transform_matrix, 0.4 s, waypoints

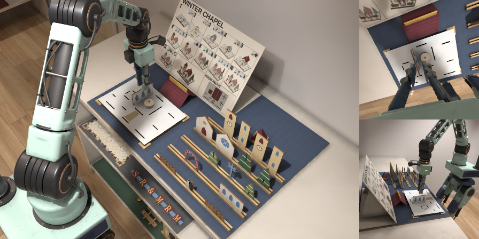R 501 279 944, 0 0 -100, -5 -100 0, 22. Base. Camera -45 -543 1914, 42 48 -77, 75 -66 0
matrix: 0.999 -0.054 0.003 0.501 -0.054 -0.999 -0.003 0.279 0.003 0.003 -1.000 0.944; gripper: 0.022
base: 0.000 0.000 0.000

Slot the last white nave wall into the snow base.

matrix: 0.867 -0.499 0.000 0.481 -0.499 -0.867 -0.007 0.121 0.003 0.007 -1.000 0.970
